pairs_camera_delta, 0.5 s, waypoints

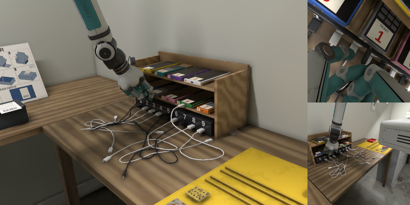R -31 -19 1163, 52 67 53, 40 36 -84, 23, tips 0 -23 146, -21 7 91, 12 16 147, 15 0 115, 10 -8 116. Base. Camera 459, -7 -94 -34

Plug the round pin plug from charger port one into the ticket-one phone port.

position x=-2 y=-3 z=-1 rotation rx=+0.4 ry=+6.9 rz=+2.1 grip=-2 thumb thumb_x=+0 thumb_y=+2 thumb_z=-2 index index_x=+1 index_y=+0 index_z=+3 middle middle_x=+0 middle_y=+0 middle_z=+0 ring ring_x=-1 ring_y=-4 ring_z=-3 little little_x=+2 little_y=+4 little_z=-4 | base forward=+0 left=+0 turn_left=+0.0
